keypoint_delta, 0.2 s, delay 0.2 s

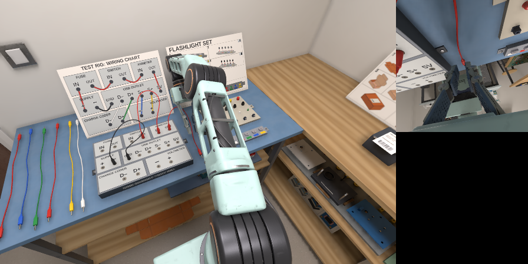R -24 611 561, 25 72 -64, 93 -1 36, 18. Base. Camera 683, 0 75 66, 100 0 0

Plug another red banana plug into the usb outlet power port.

R503504492501501501501501501 B500500500
